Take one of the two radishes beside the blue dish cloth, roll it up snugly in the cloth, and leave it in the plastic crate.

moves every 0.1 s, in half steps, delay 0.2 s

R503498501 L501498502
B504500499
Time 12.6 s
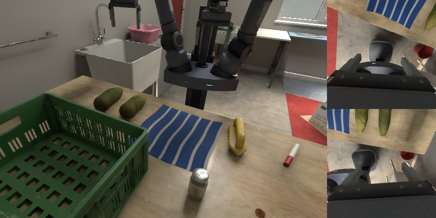C534 R459543476500600500402500520110e491490547 L553552449500600500402500520110e618489493

R502498504 L504500503 B514499495
B528498490
B541496486
B551495482
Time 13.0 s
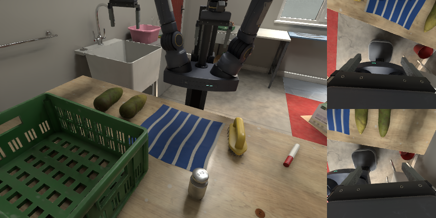C534 R457543474500600500402500521110e491490545 L551552447500600500402500521110e617489491

B556495480
B560495479
B559495479
B556495480
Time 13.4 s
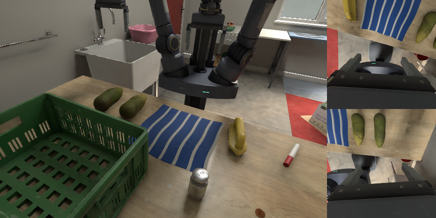C534 R447543458500600500403500526110e485490529 L539553425500600500403500526110e608489468

B548496483
B537497487
B526498491
B512499496
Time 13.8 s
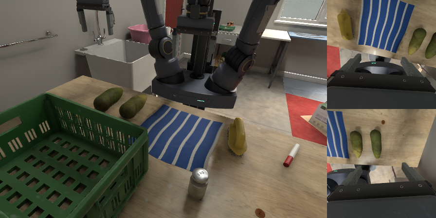C534 R435543442501600500405500532110e477489511 L526553404500600500405500531110e596489443

R504498503
hold
hold
hold
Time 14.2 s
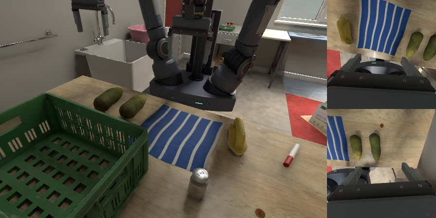C534 R433543440500600500406500533110e475489506 L523552401500600500405500533110e593489436

hold
hold
hold
R522522491500502500486 L527518499500524500460
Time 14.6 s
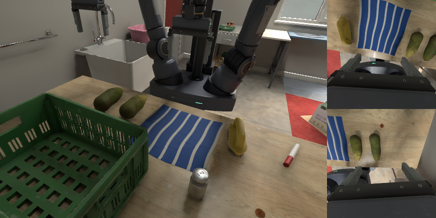C534 R433543439500600500405500533110e475490506 L523553400500600500405500533110e593489436

R543546480500504500500 L553540497500548500460
R554552474500504500500 L565546495500556500460
R553550477498504501500 L564544498500556500460
R551552478498504501500 L561546500500556500460
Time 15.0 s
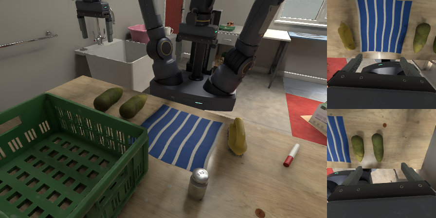C534 R439550436500600500406500534099e475490506 L530558400500600500415500553096e597489436

R549552477500504500500 L560546498500556500465
R552554475500504500500 L563546496500558500500
R551554476500504500500 L563546496500558500500
R551550476500504500500 L562544497500556500500
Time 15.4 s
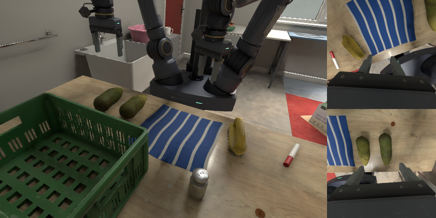C534 R450562431500600500407500537096e473490505 L543569399500600500446500584042e606489439

R551554476500506500500 L563546499500558500500
R551552476 L560548498500558500500
R549554477497504499500 L556552495500558500500
R545552479497504499500 L548558488500556500500
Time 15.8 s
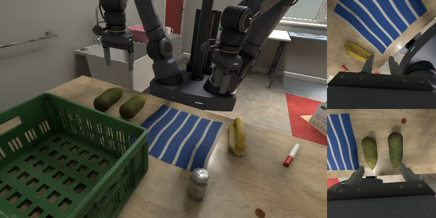C534 R460574425500600501409499541096e469491500 L557579398500600500486500599040e613489442

R540554481500504500500 L536566483500554500500
R531558486 L517572477500546500500
R520556492 L499570473498536501500
R510558497 L490572472498532501500
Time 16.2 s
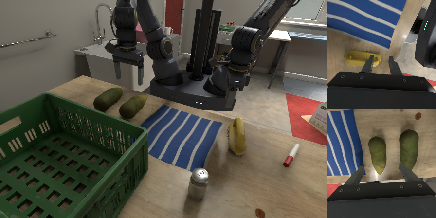C534 R470586420500600500410500543096e463493491 L566593395500600501527499596040e613490440

R503552501 L487564475500526500500
R501532502 L490538485500514500500
L498510496498504501500
hold
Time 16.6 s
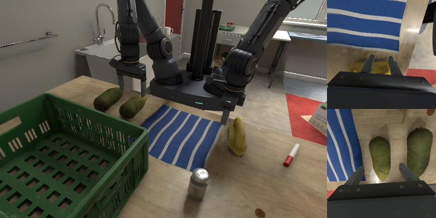C534 R472598419500600501410500543096e459496484 L564608389500600501547499588040e605493427

hold
hold
hold
hold
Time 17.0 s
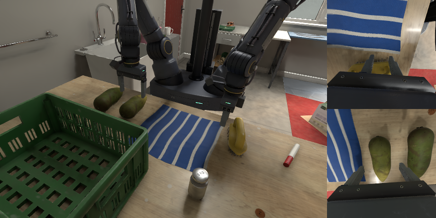C534 R472598419500600500410500543096e458496483 L564608389500600500547500588040e605494425

L499496503
hold
hold
hold
R503528505
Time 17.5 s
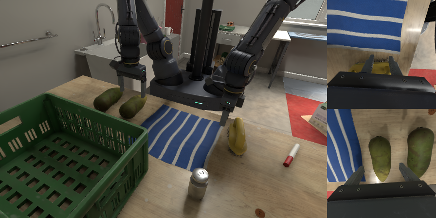C534 R472598419500600500410500543096e458496483 L563608389500600500547500588040e605493426

R504558507500502500500
R505568506e474524459
R505564504e475524461
R503554505e481522463
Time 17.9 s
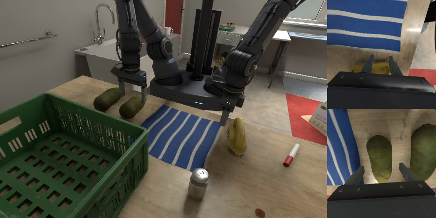C534 R472606420500600501410500544096e457497479 L563608389500600500547500588040e605493426

R502540504
R502522504
hold
hold
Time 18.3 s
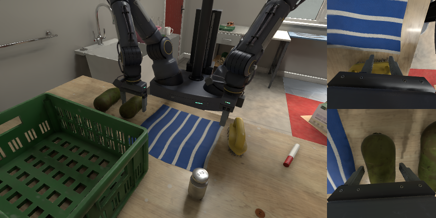C534 R472617420500600500410500544096e452502472 L563608389500600500547500588040e605493426

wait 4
R501498502
hold
hold
R501498502500500500460
R501498502500500500460
R501498502498500501460
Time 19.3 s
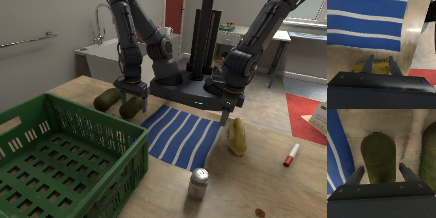C534 R472617421500600500410500544096e452502471 L563608389500600500547500588040e605493426

R501500502498500501460
R501500502500500500460
R501500502500500500490
R501494502500500500490
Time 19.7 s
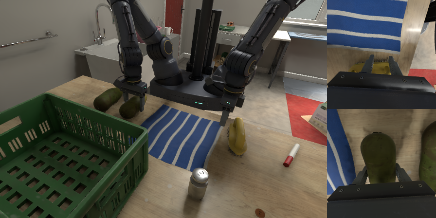C534 R472617421500600500410500544069e452502471 L563608389500600500547500588040e605493426

R503464501500500500490
R509434495
R534434478
R562456459500502500500
R579478445 L502500499
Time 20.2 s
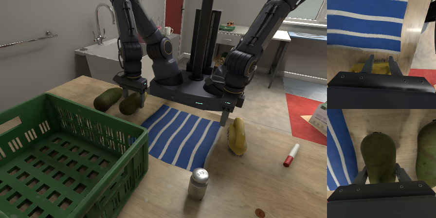C534 R473611420500600500410500544069e455499476 L563608389500600500547500588040e605493426

R587494441
R588500440e515524417
R590498439497502499500
R587498441
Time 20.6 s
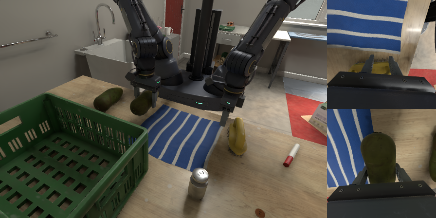C534 R489605409500600501411499545069e458501465 L563608389500600500547500588040e605493426

R587498443500502500500
R587502441500502500500
R577508448
R557526463e533534447
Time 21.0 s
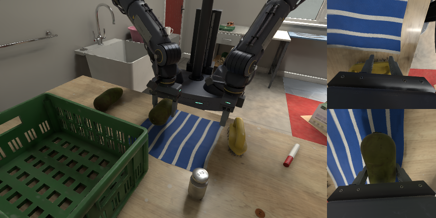C534 R508606396500600501411499546069e466507447 L563608389500600500547500588040e605493426

R530542480
R510544493
R500534500
R499518503
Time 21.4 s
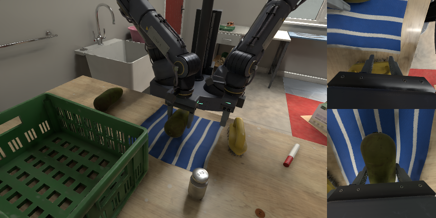C534 R521612387500600501412499547069e474514435 L564608389500600500547500588040e605494426

hold
hold
R499500503500500500520
hold
